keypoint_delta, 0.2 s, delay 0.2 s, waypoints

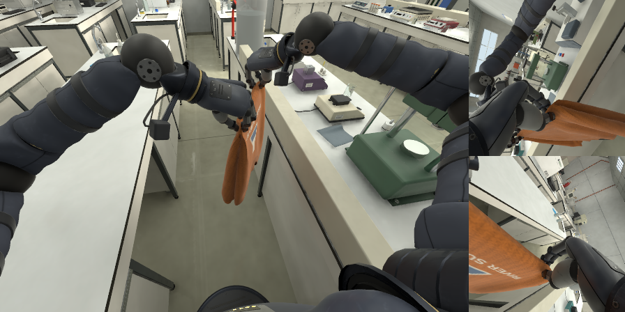R 71 266 538, 7 90 44, -88 -16 45, 0, tips 10 39 123, 26 51 124, 10 56 129, -13 47 122, -27 49 109. L 13 267 336, 21 89 40, -98 17 12, 1, tips 17 -38 125, 20 -56 127, 6 -53 127, -13 -47 122, -28 -49 109. Base. Head -15 48. Camera 674, 0 74 67, 100 0 0

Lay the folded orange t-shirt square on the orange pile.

R499501504504501496496500500t509533483i494487493m495481490r500500500l500500500 L499501504505499499496501500t502463480i499523489m499513493r500500500l500500500 B495500511 E501500
